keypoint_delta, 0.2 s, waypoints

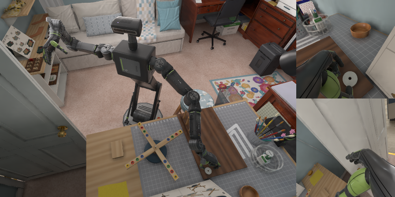R -572 584 768, 55 49 -68, -81 13 -57, 96, tips 15 -12 123, 21 106 124, 4 106 125, -13 107 122, -28 104 102. L 356 1069 234, -1 90 -43, -100 0 2, 33, tips 15 -14 109, 15 -80 111, 6 -44 74, -10 -40 66, -21 -39 59. Base. Camera 1970, -2 80 60, 100 3 0

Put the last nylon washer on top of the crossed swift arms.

R500500500500500501500500501 L496524493510500498501499502t500500500m500500500r500500499l500500500 B501500500
